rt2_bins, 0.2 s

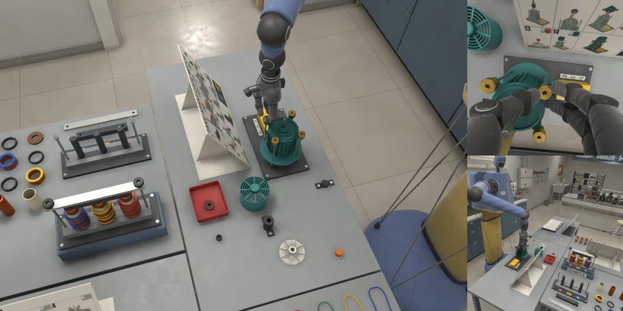R 676 -393 203, 0 0 -100, 6 -100 0, 13, tips 0 -18 177, 15 17 178, -15 17 178. Base. Camera 1033 484 1357, -15 -54 -83, -96 27 0

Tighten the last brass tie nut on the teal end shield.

0 128 128 128 128 128 200 234 128 128 128 128 128 128 128 128 128 128 128 128
